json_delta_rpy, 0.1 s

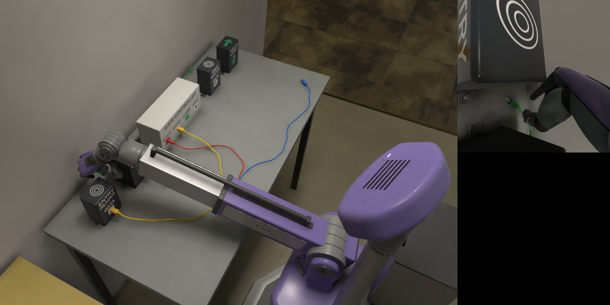R 840 133 63, 21 -35 -92, 71 70 -11, 8, tips 15 29 122, 15 66 123, 6 36 87, -9 31 79, -18 32 70. Base. Camera 38 642 1156, 32 -57 -76, -87 -49 0

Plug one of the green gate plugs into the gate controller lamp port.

{"arm": {"position": {"x": -0.1, "y": 0.9, "z": -1.7}, "grip": 0.09}}
